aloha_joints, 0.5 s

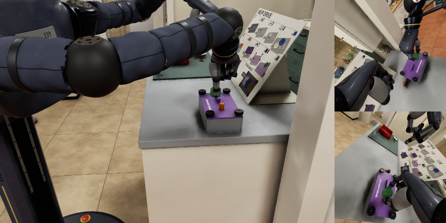R joints 88 -6 -83 57 107 -65 -40, 524 197 992, 0 0 -100, -16 99 0, 11, tips 17 29 124, 19 67 126, 6 45 63, -10 43 56, -22 42 50. L joints 69 83 -42 123 85 -81 28, 451 343 1101, 0 0 -100, -98 20 0, 0, tips 21 -44 80, 17 -48 125, 6 -44 74, -10 -40 66, -22 -39 59. Torso joints 673. Base. Camera 655 -510 1286, -34 83 -45, 93 35 -4
[1.208, 1.442, -0.741, 2.140, 1.486, -1.418, 0.482, 0.00, 0.021, -0.044, 0.080, 0.017, -0.048, 0.125, 0.006, -0.044, 0.074, -0.010, -0.040, 0.066, -0.022, -0.039, 0.059, 1.534, -0.103, -1.452, 1.001, 1.876, -1.136, -0.704, 0.12, 0.017, 0.029, 0.124, 0.019, 0.067, 0.126, 0.006, 0.045, 0.063, -0.010, 0.043, 0.056, -0.022, 0.042, 0.050, 0.673, 0.000, 0.000, 0.000]

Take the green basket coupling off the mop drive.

[1.203, 1.443, -0.744, 2.141, 1.482, -1.411, 0.483, 0.00, 0.022, -0.044, 0.080, 0.017, -0.049, 0.125, 0.006, -0.044, 0.074, -0.010, -0.040, 0.066, -0.021, -0.039, 0.059, 1.492, -0.005, -1.588, 1.458, 1.693, -0.924, -0.333, 0.00, 0.020, 0.055, 0.115, 0.020, 0.040, 0.115, 0.006, 0.045, 0.063, -0.010, 0.043, 0.055, -0.021, 0.041, 0.051, 0.675, 0.000, 0.000, 0.000]
